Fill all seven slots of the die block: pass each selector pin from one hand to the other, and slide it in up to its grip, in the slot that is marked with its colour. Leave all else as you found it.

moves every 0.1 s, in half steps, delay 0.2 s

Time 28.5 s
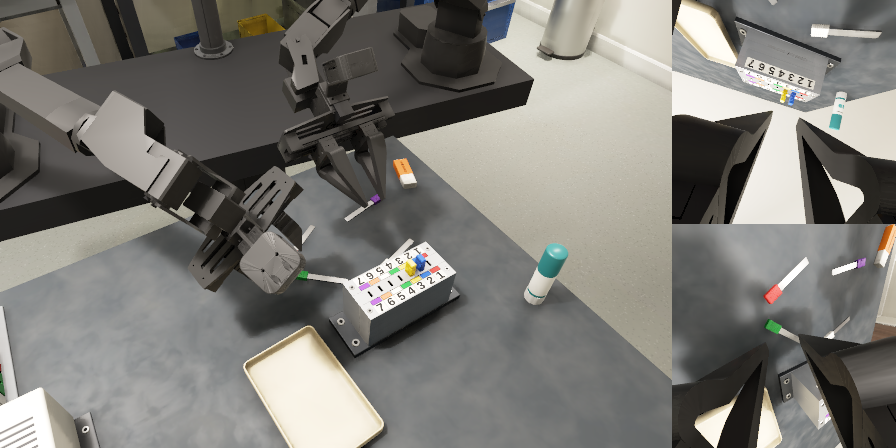C547 R487624345537591517550465579030 L504598358548544424581511557024

R530500502444442501500 L447416592480494513500
R522498500460460500500 L464428567484496510500
R514494498476476499500 L483438543
L495446524489498508500
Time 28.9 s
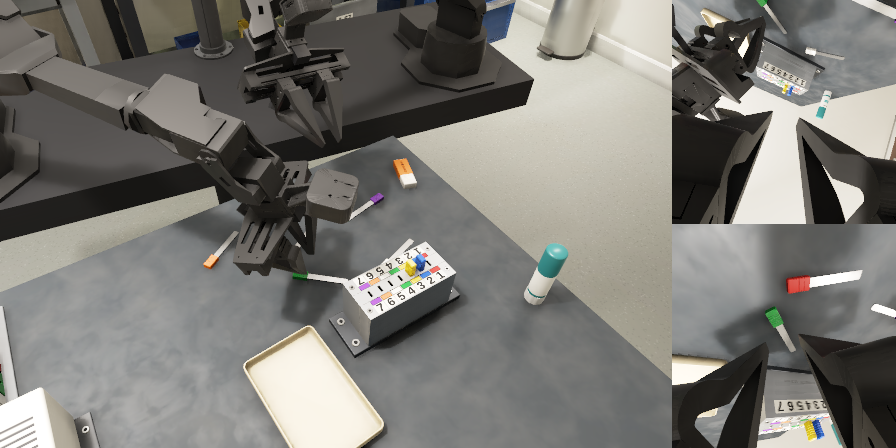C547 R491627346533595499519494598030 L495591372548540422579518559024

hold
L505452507
R509488500497500496494
R515502501499500497500
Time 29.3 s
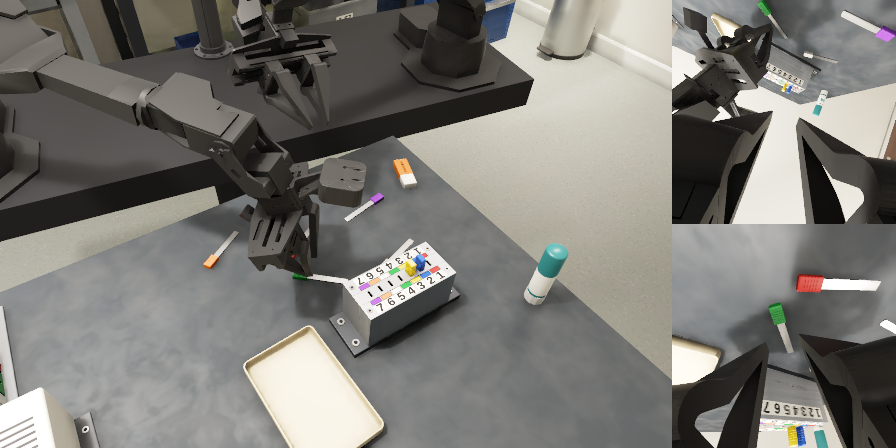C547 R491628346532595495512501599030 L493590376549539422578520559024

R522516500
R527522500
R524520501500502496500
R520508501
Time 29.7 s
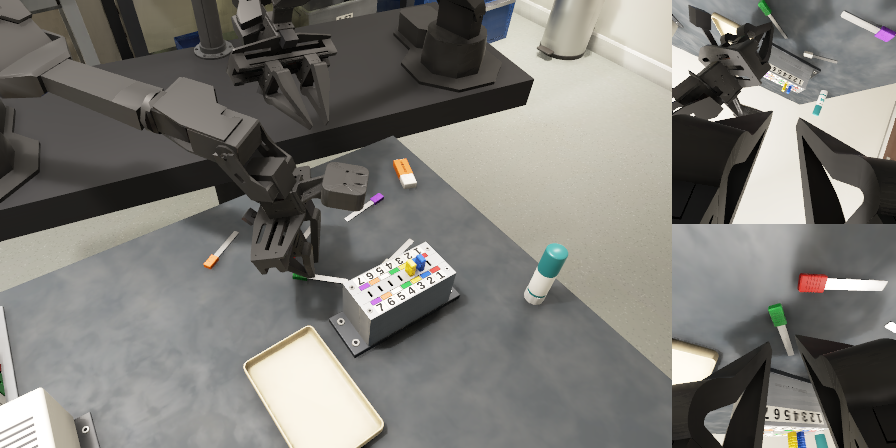C547 R493632346532595495512501599024 L493590376549539422578520559024

R515496501
hold
hold
R510490503498498495476
